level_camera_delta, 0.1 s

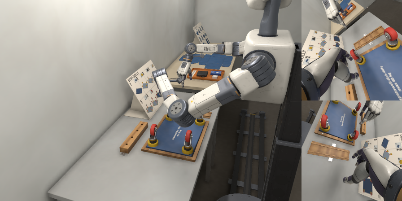R 215 662 1613, 17 97 18, -66 25 -71, 52, tips 15 1 125, 15 93 125, 6 44 74, -10 40 66, -21 39 59. L 71 679 1361, -1 100 -4, -28 -4 -96, 32, tips 15 -14 124, 15 -79 125, 6 -44 74, -10 -40 66, -21 -39 59. Base. Camera 847, -2 44 90, 100 4 0

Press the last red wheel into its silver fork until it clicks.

R500500500500500500499t500499500i500500500m500500499r500500500l500500499 L481498437496496500501t500500500i500500499m500500500r500499499l500500500 B500500500
